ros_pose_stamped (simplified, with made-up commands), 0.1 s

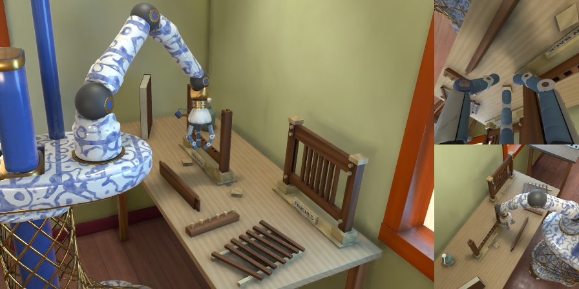R 450 205 863, -3 -19 -98, 92 37 -10, 28, tips 0 -23 146, 19 11 146, -18 11 146. Base. Camera -12 -1296 1635, 30 85 -44, 95 -32 4
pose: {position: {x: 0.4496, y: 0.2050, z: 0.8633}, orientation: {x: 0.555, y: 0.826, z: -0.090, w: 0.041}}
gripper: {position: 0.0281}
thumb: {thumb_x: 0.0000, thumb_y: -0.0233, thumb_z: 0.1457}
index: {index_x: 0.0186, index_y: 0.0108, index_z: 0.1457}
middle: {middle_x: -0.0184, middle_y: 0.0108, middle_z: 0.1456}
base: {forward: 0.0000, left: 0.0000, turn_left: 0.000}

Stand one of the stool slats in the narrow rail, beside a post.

pose: {position: {x: 0.4527, y: 0.1497, z: 0.8571}, orientation: {x: 0.535, y: 0.837, z: -0.104, w: 0.039}}
gripper: {position: 0.0139}
thumb: {thumb_x: 0.0000, thumb_y: -0.0233, thumb_z: 0.1467}
index: {index_x: 0.0176, index_y: 0.0099, index_z: 0.1457}
middle: {middle_x: -0.0174, middle_y: 0.0098, middle_z: 0.1456}
base: {forward: 0.0000, left: 0.0002, turn_left: 0.000}
